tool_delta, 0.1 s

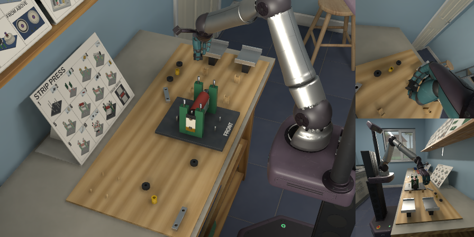R 76 1085 1618, 0 100 1, -6 -2 100, 22, tips 16 30 124, 21 67 125, 4 67 126, -13 63 121, -27 64 109. Base. Camera 1237, 0 66 75, 100 0 0

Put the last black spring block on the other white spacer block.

R497437478501499516485t501511497i500493498m500495498r500501500l500500500 B500500500
